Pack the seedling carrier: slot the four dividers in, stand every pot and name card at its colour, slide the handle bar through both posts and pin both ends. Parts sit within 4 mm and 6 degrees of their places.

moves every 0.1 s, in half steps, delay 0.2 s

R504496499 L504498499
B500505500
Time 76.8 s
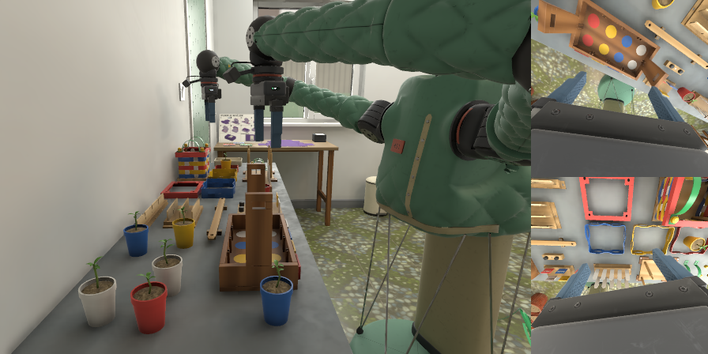C514 R443521563500600500469500595110e527485656 L499525427500600500469500595110e573486326

B500518500
B500530500
L506498489 B500533500
B500525500
hold
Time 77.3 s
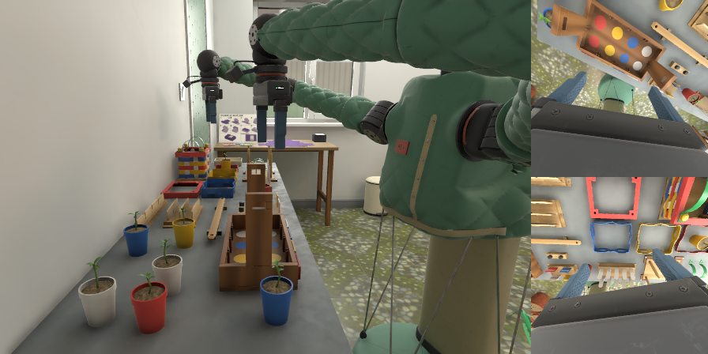C514 R446521555500600500469500595110e529485649 L502525419500600500469501595110e576486319

hold
R496506518
hold
hold
hold
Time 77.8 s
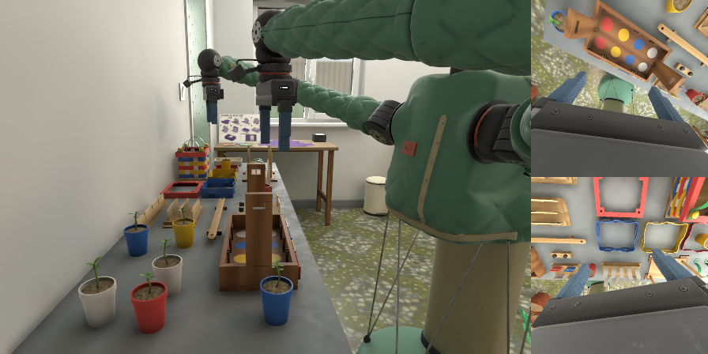C514 R446522552500600499469501595110e531486644 L503525416500600499469501595110e576486314

hold
hold
hold
hold
R496506479500512500494 L524498479
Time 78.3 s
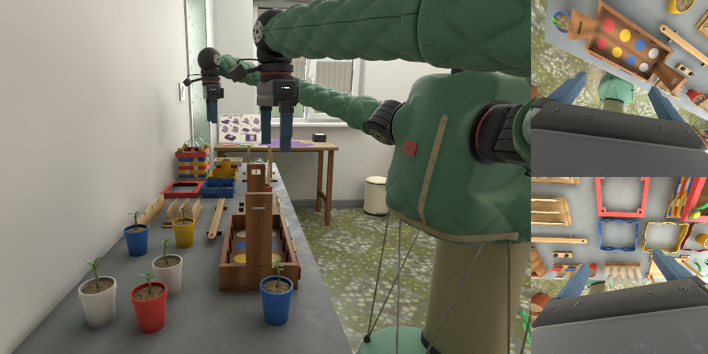C514 R447521551500600500469500595110e531485644 L503525415500600500469500595110e577486314

R490516456499524501487 L548498454
R483524441499534501500 L568498432
R481528439499538501479 L579498423e586518450
R478530439499538501500 L586498419e599520449
R477532441499538501493 L587496420e604522451
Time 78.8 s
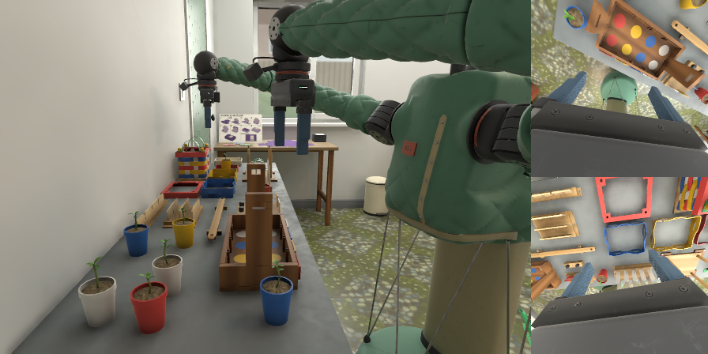C514 R444525542500600499486501599087e527484640 L513525405500600500469500595110e586488308

R478530442499538501500 L584498420e606528456
R478532439497540503486 L586498419e610530460
R477530438497538503500 L587498418e613532465
R478528439499538501492 L586498419e616532471
R478530439499538501500 L586498419e620536475
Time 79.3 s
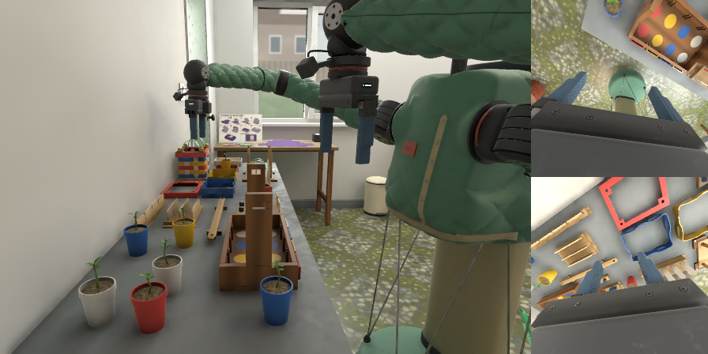C514 R438534527498600498521502598062e518480630 L534525385500600500469500595110e615494295

R478530439499540501493 L587498418e620538484
R478530439497538503500 L586498419e620538489
R477532441497538503493 L583498422
R477528444497538503500e460490438 L566498439
R477532444499540501493 L549496456
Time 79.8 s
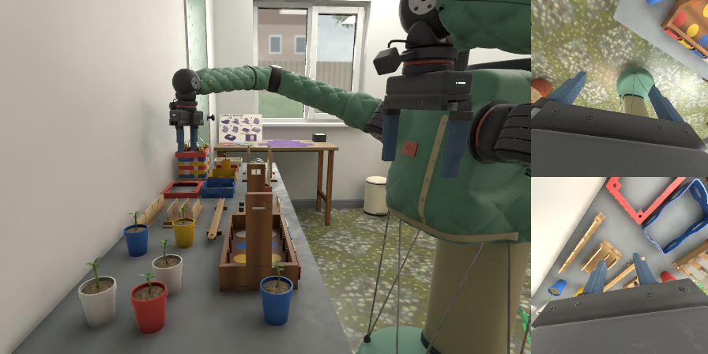C514 R432543511497600498553504585040e508476617 L556525364500600500469500595110e649503290

R479530448499538501500 L524498479
R480532449499538501493 L508498494
R480528455497538503500
R484526456497538503495
R484524459497538503500e473498445
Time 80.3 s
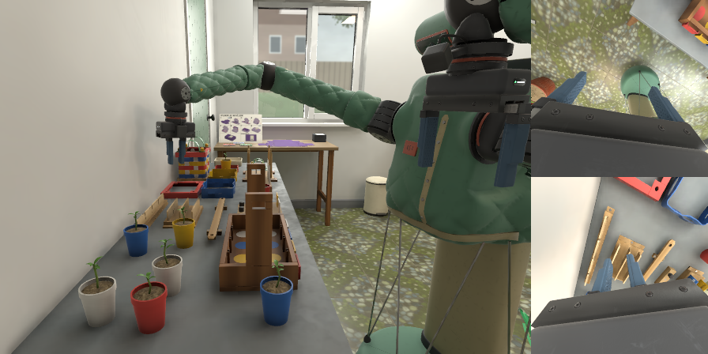C514 R426551497495600498579505561026e500474603 L565525356500600500469500595110e665508290

R486524460499540501495e473498442
R487524465499538501500e476502448
R487526468497538503500e476508451
R484534462497534503500e471514444
R481544456499528501500e469520435
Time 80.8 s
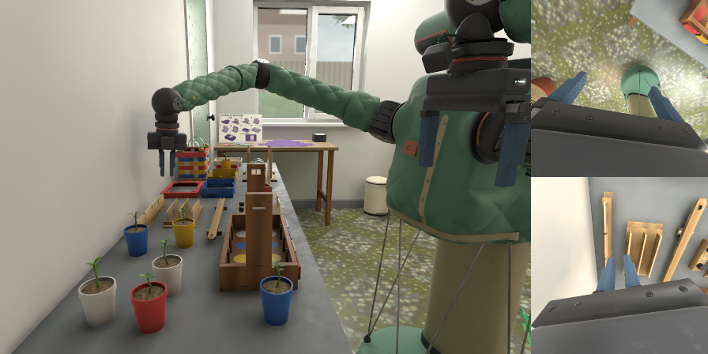C514 R421559486493600499595507531016e494473591 L565525355500600500469500595110e665508290

R481556459499526501500e469526438
R483558469499524501500e471530446
R480542486499516501500e477528461
R479526496e483524469
R483508503e489518480
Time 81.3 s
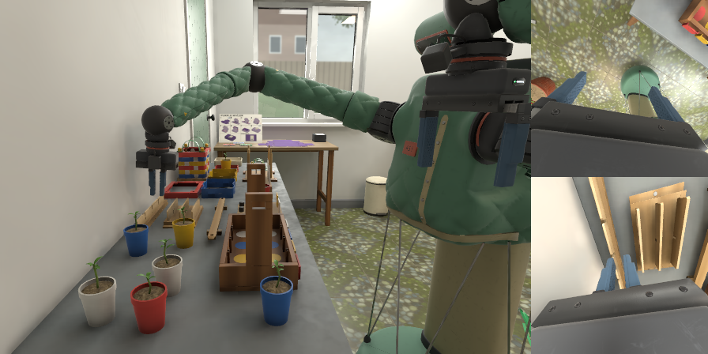C514 R417572476492600500599508507016e488477579 L565525355500600500469500595110e665508290

R494502503e491512483
hold
hold
hold
hold
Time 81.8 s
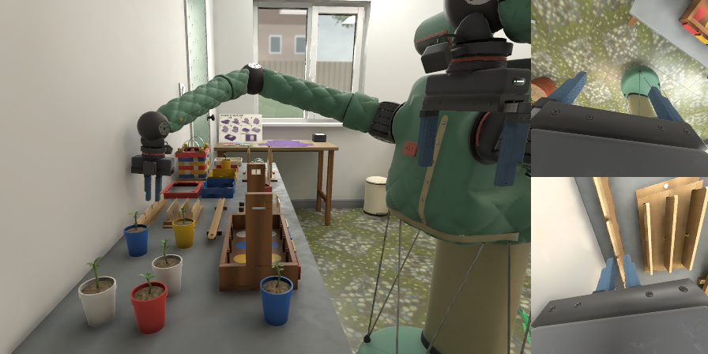C514 R414574476491600500599509506016e487479576 L565525356500600500469500595110e665508290

hold
hold
R503496503 L503494503
R504494504 L504492504
hold
L501496504
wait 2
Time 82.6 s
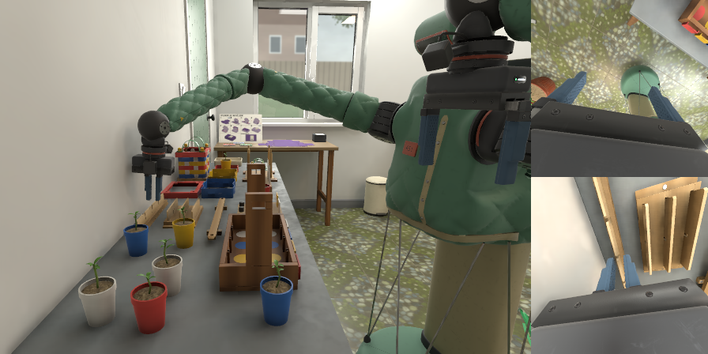C514 R414574476491600500599509506016e487479577 L565525356500600500469500595110e665508290

R496512501
R493524501
R496532501
R496526501
R500514503
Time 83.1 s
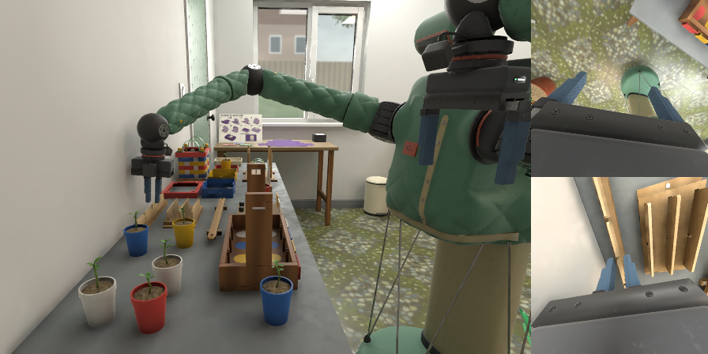C514 R413577476492600500599508506016e486480576 L565525356500600500469500595110e665508290

hold
R503496503
R501498501500500500484
hold
hold
